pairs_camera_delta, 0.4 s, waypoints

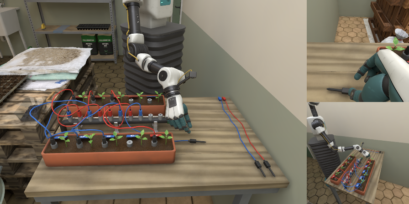R 140 102 807, 50 81 32, -30 50 -81, 9, tips 15 30 124, 15 64 126, 7 44 74, -10 41 66, -21 39 59. Base. Camera 586, 1 -85 -53

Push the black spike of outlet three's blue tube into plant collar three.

position x=-1 y=+25 z=+15 rotation rx=-0.3 ry=+0.3 rz=-0.1 grip=-1 thumb thumb_x=+0 thumb_y=-1 thumb_z=+0 index index_x=+0 index_y=+0 index_z=+0 middle middle_x=+0 middle_y=+0 middle_z=+0 ring ring_x=+0 ring_y=+0 ring_z=+0 little little_x=+1 little_y=+0 little_z=-1 | base forward=+0 left=+0 turn_left=+0.0
